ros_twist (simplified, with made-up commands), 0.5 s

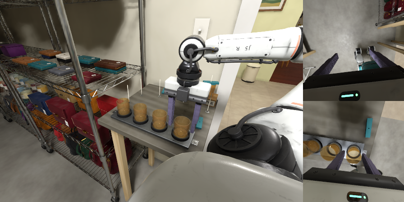R 201 -457 62, -1 0 -100, -100 0 1, 70. L 396 193 329, 0 0 -100, 0 -100 0, 128. Base. Head -61 31. Camera 114 -79 387, 42 -75 -52, -87 -49 0

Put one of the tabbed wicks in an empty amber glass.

right_twist: {linear: {x: -0.002, y: -0.001, z: 0.036}, angular: {x: 0.00, y: 0.00, z: 0.00}}
right_gripper: {position: 0.070}
left_twist: {linear: {x: 0.000, y: 0.000, z: 0.000}, angular: {x: 0.00, y: 0.00, z: 0.00}}
left_gripper: {position: 0.128}
cmd_vel: {linear: {x: 0.000, y: 0.000}, angular: {z: 0.000}}
head: {pan: 0.00, tilt: 0.00}
